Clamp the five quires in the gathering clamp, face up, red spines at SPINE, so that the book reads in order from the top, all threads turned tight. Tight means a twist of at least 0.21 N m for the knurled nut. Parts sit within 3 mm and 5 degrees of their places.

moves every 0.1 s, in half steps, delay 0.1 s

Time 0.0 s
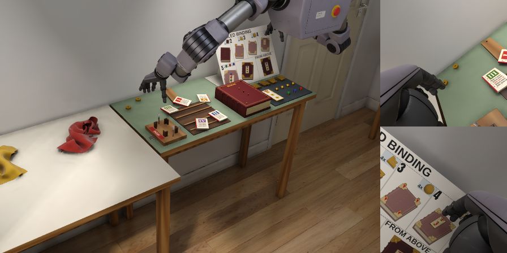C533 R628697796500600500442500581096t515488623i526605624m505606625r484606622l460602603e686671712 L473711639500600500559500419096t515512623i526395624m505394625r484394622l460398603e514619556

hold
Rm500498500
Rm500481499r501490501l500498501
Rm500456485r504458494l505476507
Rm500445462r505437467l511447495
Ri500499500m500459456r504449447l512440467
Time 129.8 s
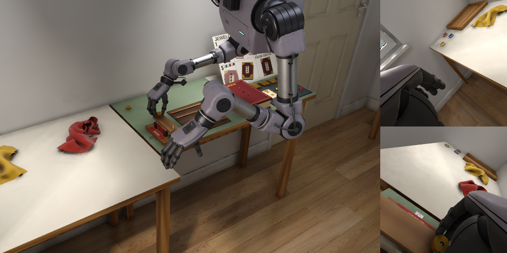C533 R474737642503599489422496438024t514525625i522563626m505564625r488542556l472539551e565667686 L503689501500600500594500535096t515512623i526395624m505394625r484394622l460398603e591678538

Rt500494500i501508500m500507500r500499503l500499502
Rt501492499i501513499m500510500r500499505l500499505
Rt501492499i501512499m500510500r500499508l500499505
Rt501496500i501507500l500499505
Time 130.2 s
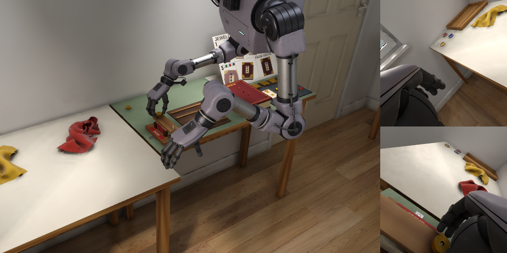C533 R474737642503599489422496438042t515517624i523574625m505574625r489540561l473538555e565667686 L503689501500600500594500535096t515512623i526395624m505394625r484394622l460398603e591678538

Rt500500501r500500505l500499504
hold
Rt500501500
hold
R500502500506500502500
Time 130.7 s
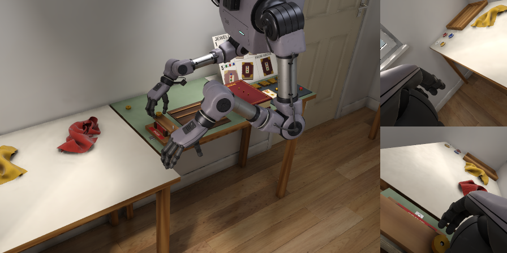C533 R474737642503599489422496438045t515517625i523577626m505577625r489540566l473537559e565667686 L503689501500600500594500535096t515512623i526395624m505394625r484394622l460398603e591678538

R502502501512500503500
R502502501515500503500
R500502500515500503500
hold
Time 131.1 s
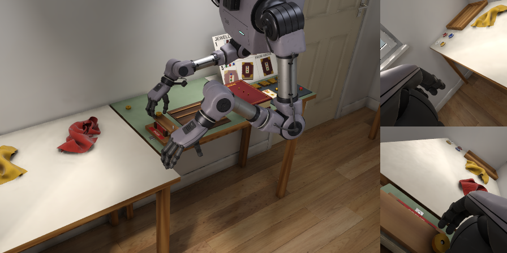C533 R475738643501600496422499437045t515517624i523577626m505577625r489540566l473537559e566668682 L503689501500600500594500535096t515512623i526395624m505394625r484394622l460398603e591678538

hold
hold
hold
R493500481497500508500
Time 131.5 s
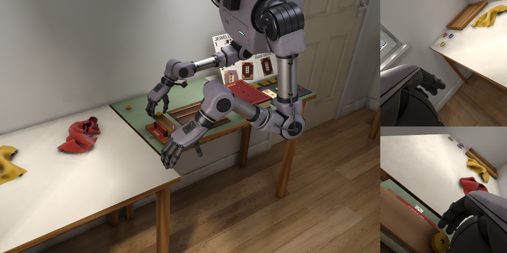C533 R474738643501600500422500437045t515517624i523577626m505577625r489540566l473537559e567669679 L503689501500600500594500535096t515512623i526395624m505394625r484394622l460398603e591678538

R487498465494500513500
R485498461494500508500
R484498470
R478500478t501506500
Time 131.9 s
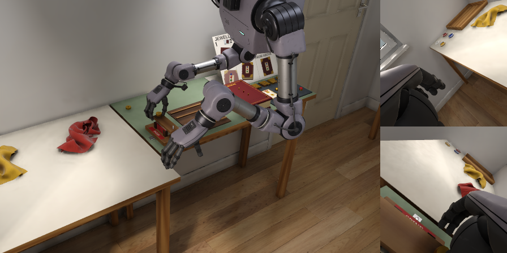C533 R473738638495600497422495437050t514512624i523577626m505577625r489540566l473537559e568670674 L503690501500600500594500535096t515512623i526395624m505394625r484394622l460398603e591678538

R472500488499500502500t500509500
R468500501t499511500
R468500512t496513499
R472500524t494512499
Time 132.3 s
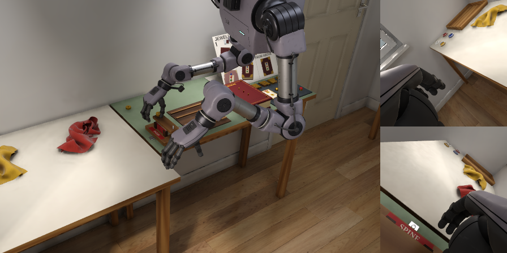C533 R468738634496600496422494438048t522514625i523577626m505577625r489540566l473537559e564673671 L504689501500600500594500535096t515512623i526395624m505394625r484394622l460398603e591678538

R482500534t493506499
R501502534t492499500
R514502529t494495500
R523502520t495492501
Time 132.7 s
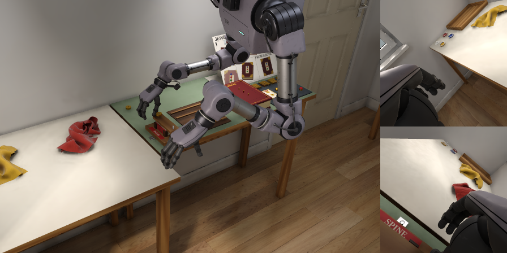C533 R465737639494600496422494438034t516527623i523577626m505577625r489541566l473537559e561672677 L503689501500600500594500535096t515512623i526395624m505394625r484394622l460398603e591678538

R530504513t498490501
R532504502t500489501
R530504491t502489501
R523502480t504492501
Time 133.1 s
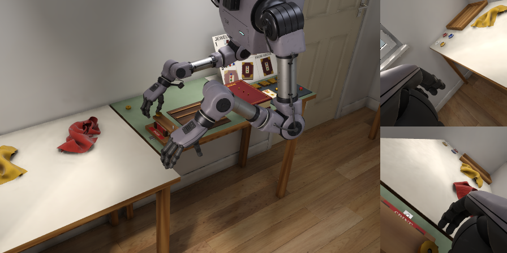C533 R470737642494600497422494437044t508518624i523577626m505577625r489541566l473537559e566669679 L503690502500600500594500535096t515512623i526395624m505394625r484394622l460398603e591678538

R513502473t507496501
R500500471t507501501
R489500473t506504500
R480500479t504507500
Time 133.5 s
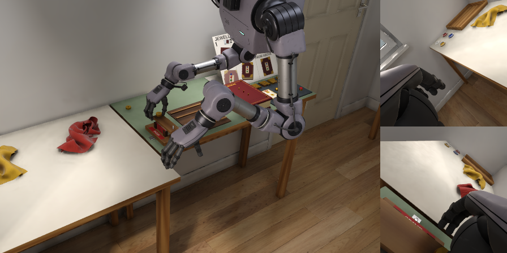C533 R472738637495600497422494437053t514509625i523577626m505577625r489541566l473537559e568670674 L503689501500600500594500535096t515512623i526395624m505394625r484394622l460398603e591678538

R473500489t503510500
R470500502t500512500
R471500512t498514499
R476500522t497513499
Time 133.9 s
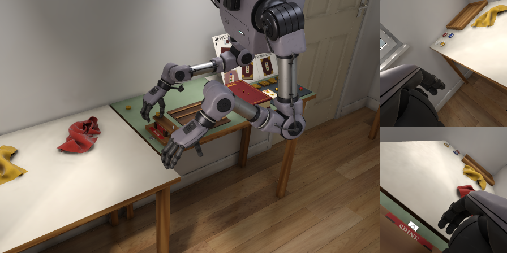C533 R468738635495600496422494438052t522510625i523577626m505577625r489541566l473537559e565673670 L503689501500600500594500535096t515512623i526395624m505394625r484394622l460398603e591678538

R480498530t490514499
R488498535t486509499
R508502534t488499500
R523504523t492494500
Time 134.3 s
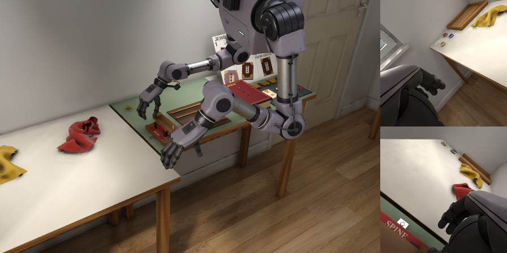C533 R464737639495600496422494438034t518528623i523577626m505577625r489541566l473537559e561672676 L503689501500600500594500535096t515512623i526395624m505394625r484394622l460398603e591678538

R528502512t496492501
R531504501t499490501
R530504491t501490502
R523502480t503491501
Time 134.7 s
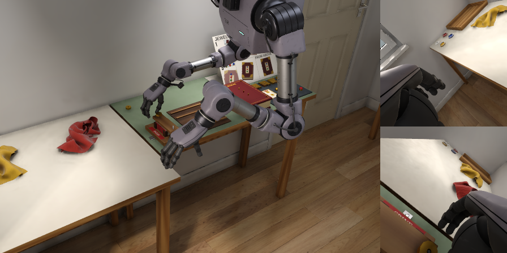C533 R469737642494600497422494437039t508523623i523577626m505577625r489541566l473537559e565670680 L503689501500600500594500535096t515512623i526395624m505394625r484394622l460398603e591678538

R516502472t505495501
R501502469t507499501
R488500471t508503501
R478500478t508508500
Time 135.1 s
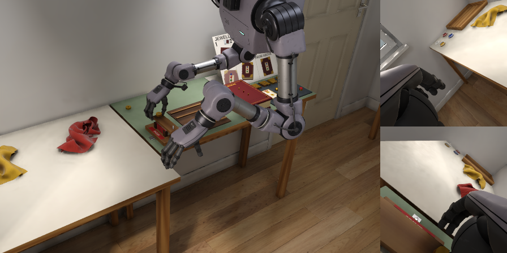C533 R472738638495600497422494437053t510508624i523577626m505577625r489540566l473537559e568670674 L503690501500600500594500535096t515512623i526395624m505394625r484394622l460398603e591678538

R473500487t507512500
R469500499t503515499
R467498509t499516499
R472498520t495515499
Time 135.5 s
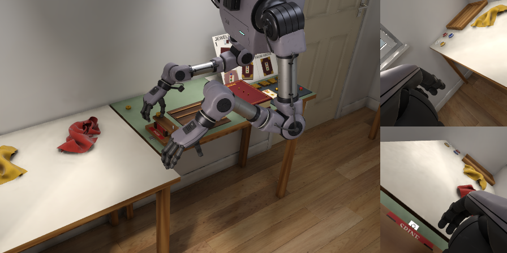C533 R468738635496600496422494438051t524511625i523577626m505577625r489541566l473537559e563673671 L503689501500600500594500535096t515512623i526395624m505394625r484394622l460398603e591678538

R480498530t491514499
R492500533t488506499
R511502531t492498500
R523502520t495495501
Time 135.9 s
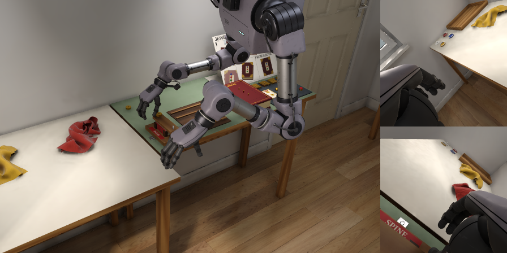C533 R465737639495600497422494438034t518528623i523577626m505577625r489541566l473537559e561672676 L503689501500600500594500535096t515512623i526395624m505394625r484394622l460398603e591678538

R529502514t497491501
R542506509504500493500t499488502
R549508506508500488500t501487502
R536506500t504489502
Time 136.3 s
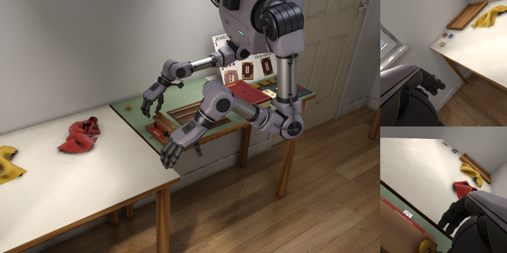C533 R470737643496600498422495437038t509524623i523577626m505577625r489541566l473537559e565669680 L503689502500600500594500535096t515512623i526395624m505394625r484394622l460398603e591678538

R512500501502500497500t503496501
Rt502500500
Rt502502500
R501500496
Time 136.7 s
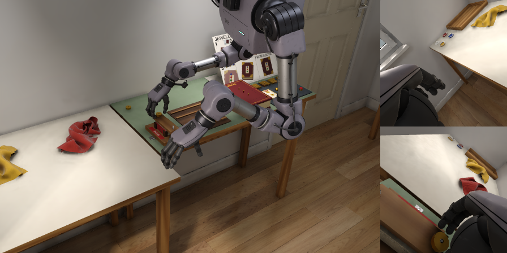C533 R474738643500600500422500437047t514515625i523577626m505577625r489541566l473537559e568669679 L503689501500600500594500535096t515512623i526395624m505394625r484394622l460398603e591678538

R492498480496500507500
R483496464491500511500
R484498463493500507500
R484498470
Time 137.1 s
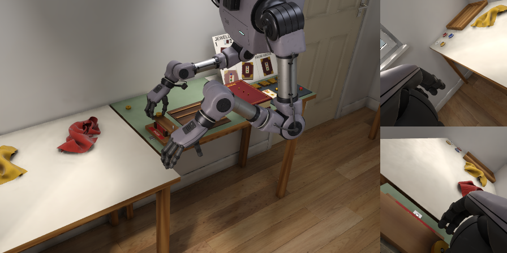C533 R473738639496600497422495437048t515514625i523577626m505577625r489541566l473537559e568670676 L503689501500600500594500535096t515512623i526395624m505394625r484394622l460398603e591678538

R478500478t501507499
R470500487t501511499
R467500502t499513499
R468498512t496514499
